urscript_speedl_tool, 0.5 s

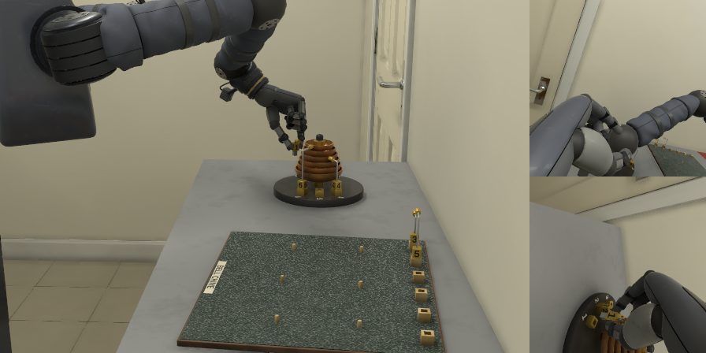R 66 405 1609, 26 81 -53, 90 0 45, 2, tips 15 34 124, 16 58 125, 7 45 62, -10 43 56, -22 41 51. L -157 179 1718, 31 36 -88, -92 33 -19, 12, tips 15 -28 124, 15 -66 126, 6 -44 74, -10 -40 66, -21 -39 59. Base. Camera 491, 0 29 96, 100 0 0

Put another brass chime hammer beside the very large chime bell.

speedl(in_tool([-0.016, 0.002, 0.060, -0.03, -0.02, -0.01]), a=5) # right
rq_move(255) # right
set_thumb([0.000, 0.000, 0.000]) # right
set_index([0.000, 0.000, 0.000]) # right
set_middle([0.000, 0.000, 0.000]) # right
set_ring([0.000, 0.000, 0.000]) # right
set_little([0.000, 0.000, 0.000]) # right
speedl(in_tool([0.000, 0.000, 0.000, 0.00, 0.00, 0.00]), a=5) # left
rq_move(224) # left
set_thumb([0.000, 0.000, 0.000]) # left
set_index([0.000, 0.000, 0.000]) # left
set_middle([0.000, 0.000, 0.000]) # left
set_ring([0.000, 0.000, 0.000]) # left
set_little([0.000, 0.000, 0.000]) # left
set_base([0.000, 0.000, 0.000])
